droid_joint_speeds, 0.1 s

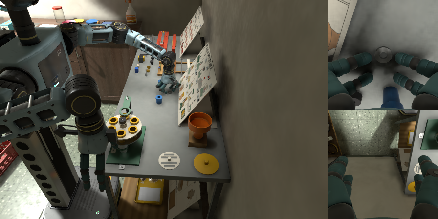R joints -15 106 30 106 -71 99 114, 404 -400 1148, 0 0 -100, 0 100 0, 112, tips 19 -66 131, 19 66 131, -19 66 131, -19 -66 131. L joints 78 48 -100 68 -90 70 -130, 546 349 853, 0 0 -100, -87 -50 0, 31, tips 19 24 109, 19 -24 109, -19 -24 109, -19 24 109. Torso joints 739. Base. Camera 588 -749 1631, -5 77 -64, 100 6 0

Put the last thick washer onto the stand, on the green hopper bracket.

[0.00, 0.00, 0.00, 0.00, 0.00, 0.00, 0.00, 0.00, 0.000, 0.000, 0.000, 0.000, 0.000, 0.000, 0.000, 0.000, 0.000, 0.000, 0.000, 0.000, 0.00, 0.00, 0.00, 0.00, 0.00, 0.00, 0.00, 0.78, 0.000, -0.051, 0.004, 0.000, 0.056, 0.002, 0.000, 0.056, 0.002, 0.000, -0.052, -0.001, 0.000, 0.000, 0.000, 0.00]
